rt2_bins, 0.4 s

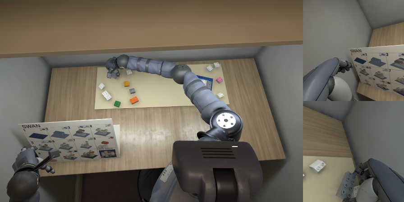R 739 -212 71, 0 0 -100, 100 9 0, 38, tips 14 9 125, 16 81 126, 6 43 69, -10 40 61, -21 40 55. L 503 314 340, 0 0 -100, -100 0 0, 96, tips 15 12 123, 21 -106 124, 4 -106 125, -13 -107 122, -28 -104 102. Camera 167 85 1098, 24 -29 -93, -74 -68 2

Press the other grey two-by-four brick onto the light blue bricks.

0 72 88 145 127 129 88 192 128 128 127 128 128 128 128 128 125 128 129 125 127 128 126 128 128 128 128 128 128 0 128 128 128 128 128 128 128 128 128 128 128 128 128 128 128
